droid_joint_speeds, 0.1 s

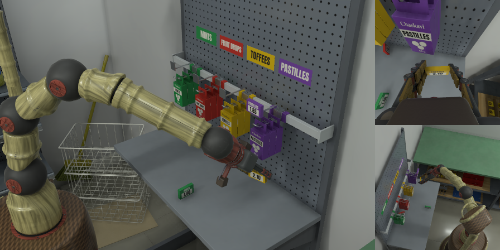R joints 15 10 36 69 51 54 -92, 762 -10 182, 46 53 -71, 76 -65 2, 59. Torso joints 16. Base. Camera 603 -994 924, -4 86 -51, 100 3 -4

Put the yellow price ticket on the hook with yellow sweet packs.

[-0.04, -0.48, -0.04, 0.31, -0.05, 0.06, 0.23, 0.60, 0.000, 0.000, 0.000, 0.00]
